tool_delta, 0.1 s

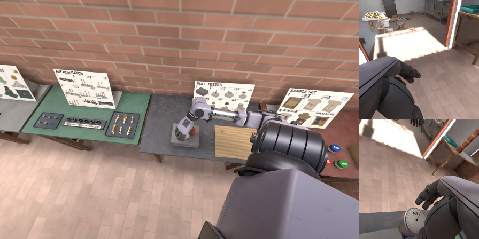R 41 757 278, 0 100 -1, -68 -1 -73, 63, tips 15 9 124, 24 86 126, 5 87 125, -14 85 122, -36 85 109. L -229 767 -307, -49 86 16, 18 -7 98, 96, tips 15 12 123, 26 -105 124, 5 -106 125, -16 -106 122, -40 -102 103. Base. Head -59 63. Camera 1748, 0 89 45, 100 0 0

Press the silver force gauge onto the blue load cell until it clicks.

R503498475502500483499t500499500i500500500m500499500r500501500l500500500 L500500500 B500500500 E500500
